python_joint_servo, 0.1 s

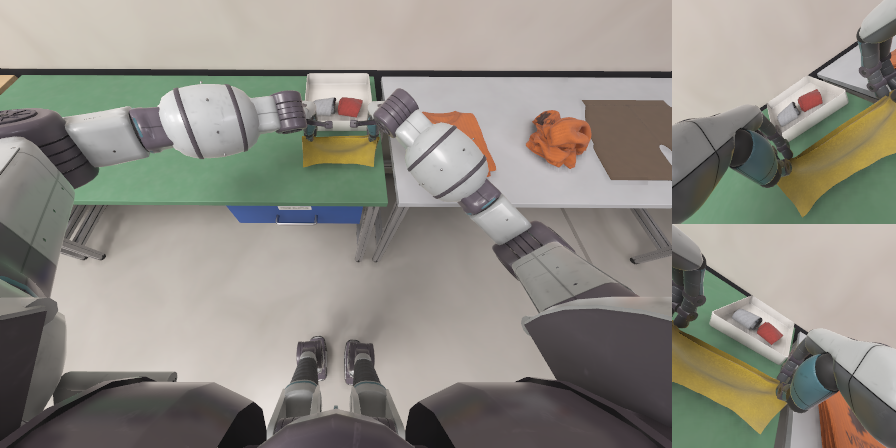R joints 45 31 -43 103 13 -75 47, 749 -126 943, 16 0 -99, 99 -3 16, 0, tips 24 51 151, 29 73 155, 5 70 154. L joints 81 40 -92 102 26 -62 78, 752 90 941, 16 -1 -99, -99 3 -16, 0, tips 23 -52 151, 33 -71 154, 5 -70 154. Torso joints 554. Base. Head 0 63. Camera 110 0 1514, 45 0 -89, 0 -100 0
right.servo_j([0.789, 0.533, -0.746, 1.804, 0.234, -1.306, 0.822])
right.gripper.move(0.000)
right.move_thumb(0.024, 0.051, 0.151)
right.move_index(0.029, 0.073, 0.155)
right.move_middle(0.005, 0.070, 0.154)
left.servo_j([1.407, 0.695, -1.603, 1.779, 0.458, -1.088, 1.363])
left.gripper.move(0.000)
left.move_thumb(0.023, -0.052, 0.151)
left.move_index(0.033, -0.071, 0.154)
left.move_middle(0.005, -0.070, 0.154)
torso.move(0.554)
base.move(0.000, 0.000, 0.000)
head.move(0.001, 1.099)

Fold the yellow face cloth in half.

right.servo_j([0.784, 0.535, -0.748, 1.808, 0.196, -1.282, 0.830])
right.move_thumb(0.026, 0.076, 0.140)
right.move_index(0.029, 0.050, 0.145)
right.move_middle(0.006, 0.060, 0.149)
left.servo_j([1.401, 0.696, -1.599, 1.781, 0.416, -1.084, 1.379])
left.move_thumb(0.026, -0.079, 0.138)
left.move_index(0.029, -0.051, 0.146)
left.move_middle(0.006, -0.059, 0.149)
